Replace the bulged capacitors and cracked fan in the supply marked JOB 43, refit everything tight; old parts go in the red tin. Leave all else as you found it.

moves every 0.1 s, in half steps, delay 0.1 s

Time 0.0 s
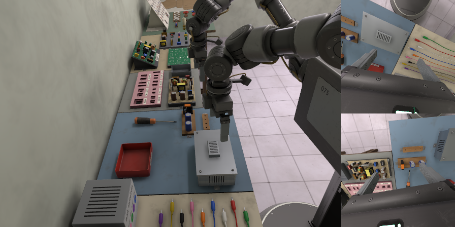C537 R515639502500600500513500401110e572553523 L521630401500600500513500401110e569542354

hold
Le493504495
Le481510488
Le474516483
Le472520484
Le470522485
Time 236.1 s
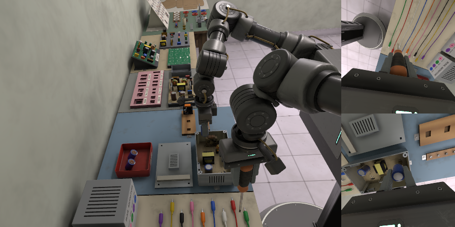C537 R515668435500600500503500600029e536578489 L528628348500600500401500486029e563545296

R536500390
R536504394
R530522416
R521544440
R509558467
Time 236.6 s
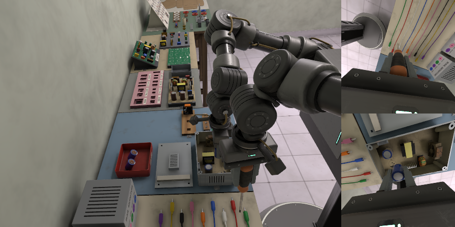C537 R524671406500600500502500600029e531581462 L528628347500600500401500486029e563545296

R502560487
R501546497
R503530501
R501512502
hold
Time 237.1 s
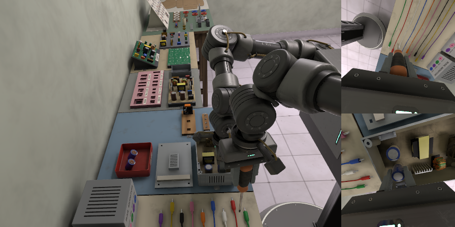C537 R525683403500600500503500600029e529589460 L528628347500600500401500486029e563545296

R500500500
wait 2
R500504500
R500510500
R501516502
R500518500
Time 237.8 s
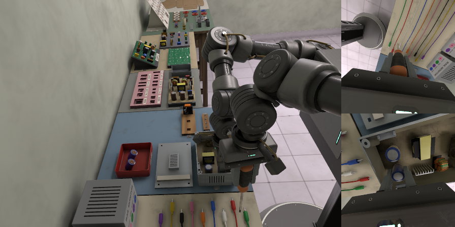C537 R525684403500600500502500600029e528590459 L528628347500600500401500486029e563545296

R498522501
R498528501
R498532501
R498532501
hold
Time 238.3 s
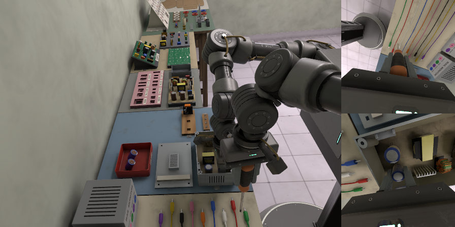C537 R525686403500600500503500600029e528591459 L528627348500600500401500486029e563545296

hold
hold
R500524500
R500516500e500504496
R500506500
R500498500
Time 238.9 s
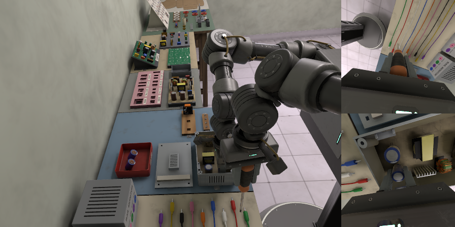C537 R525686403499600500503500600029e528591459 L528628348500600500401500486029e563545296

hold
hold
hold
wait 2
R500498500500500500513
hold
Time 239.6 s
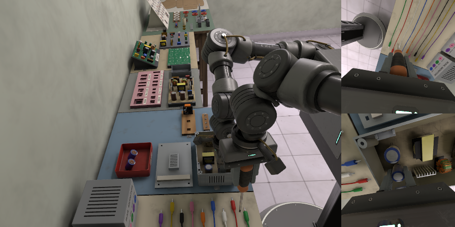C537 R525686403500600500503500600029e528591459 L528627347500600500401500486029e563545296

hold
hold
hold
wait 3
R500488500
R500476500
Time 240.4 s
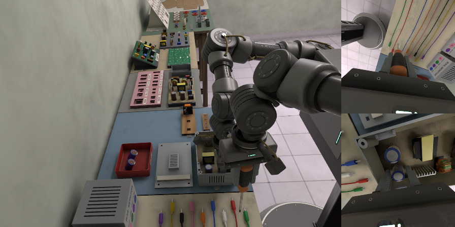C537 R525685403500600500503500600042e529590459 L528628347500600500401500486029e563545296

R500458500
R500448500
R500452500
R501466502
R500484500
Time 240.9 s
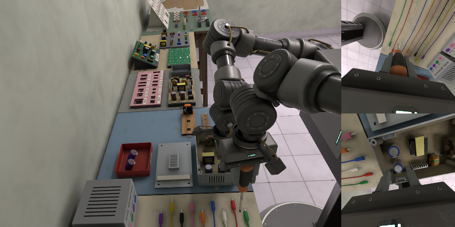C537 R525674403500600500503500600042e531582461 L528627347500600500401500486029e563545296

R500496500
hold
hold
R498486517500500500485
R495474540
R491478572
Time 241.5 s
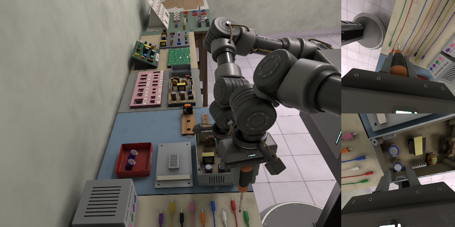C537 R525672406500600500503500600042e532580465 L528628347500600500401500486029e563545296

R490492598e511488588
R486500612e516492599
R485502610
R489506601
R490514584
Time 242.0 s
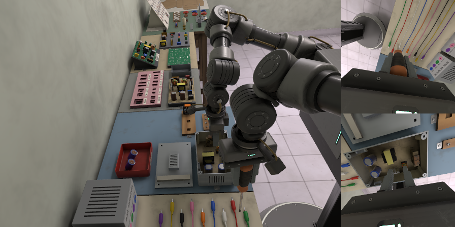C537 R521670431500600500503500600027e535579489 L528628348500600500401500486029e563545296

R494534550
R497548518
R501546502
R502532499
R502514499
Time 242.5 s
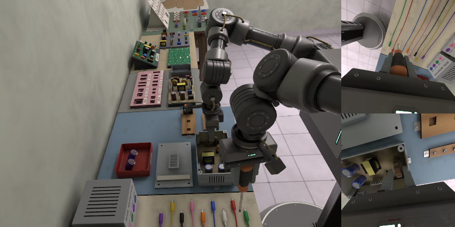C537 R520679440500600500503500600027e534586495 L528628347500600500401500486029e563545296

hold
hold
hold
R499500498500500500473
hold
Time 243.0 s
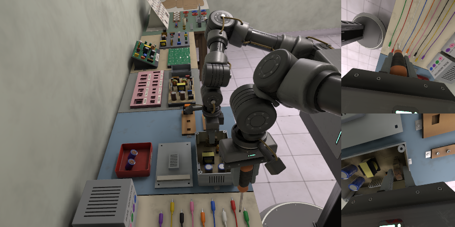C537 R520680440500600500503500600027e534587494 L528628347500600500401500486029e563545296

hold
hold
hold
hold
hold
hold
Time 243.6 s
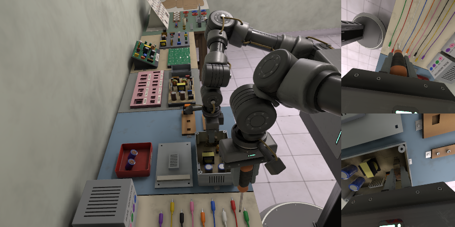C537 R520680440500600500503500600014e534587494 L528628347500600500401500486029e563545296

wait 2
R500490500
R500480500
R500470500
R500458500e513466502
R503444501e519454501
R497426499501500502500
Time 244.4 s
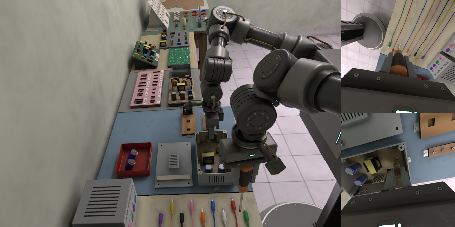C537 R520672440500600500503500600014e537580495 L528628347500600500401500486029e563545296

R477432500501500513500
R451448498502500527500
R425474497502500540500
R403488496502500552500
R396494495501500557500
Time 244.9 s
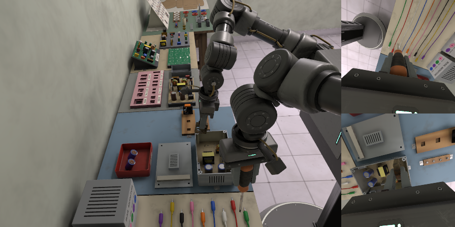C537 R506661439473596501503500600014e540573493 L528627347500600500401500486029e563545296

R393492494502498559500e489510485
R396490495502498559500e486514480
R398490494502500559500e482524480
R400498495502500552500e478538485
R403508496502500543500e475548484
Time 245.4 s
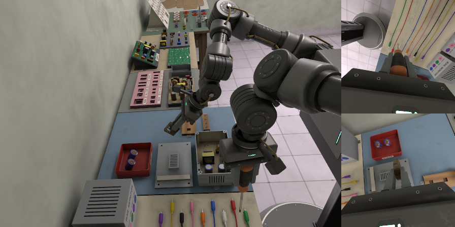C537 R478658438430572502502500600014e536578489 L528628347500600500401500486029e563545296

R408524497500500528500e478550490
R417536497499500514500
R438534496
R462524499
R483512498
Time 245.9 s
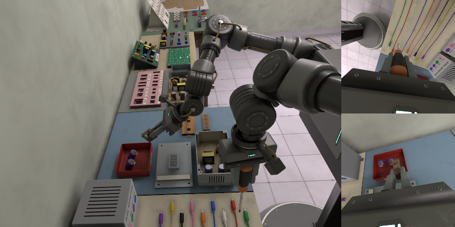C537 R460665437422562502502500600014e531589487 L528628347500600500401500486029e563545296

hold
R500502500
R501500502501500502500
R501500502
hold
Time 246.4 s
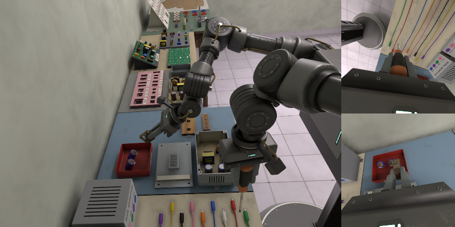C537 R459666437421561502502500600014e531590486 L528628347500600500401500486029e563545296

R499500498
R490502499
R478508499
R463516496
R451522496
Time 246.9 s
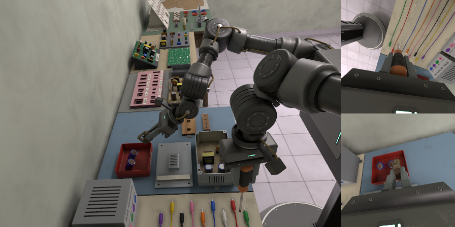C537 R455668436421561502502500600014e530592485 L528628348500600500401500486029e563545296

R452532497500498500500
R458540499
R466548501
R473546502
R486534499
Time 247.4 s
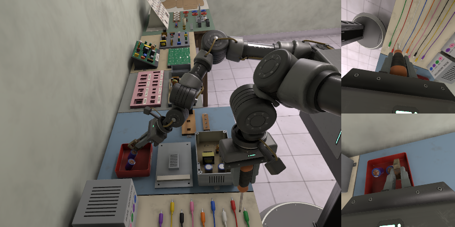C537 R444678436421562501502500600014e527602481 L528628348500600500401500486029e563545296

R496524500
hold
hold
R500500500
hold
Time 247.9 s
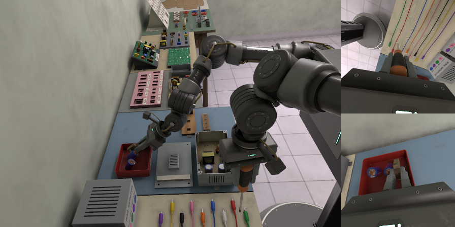C537 R444681436421561501502500600014e527605481 L528628348500600500401500486029e563545296

R500500500500500500510
R500500500500500500508
hold
hold
hold
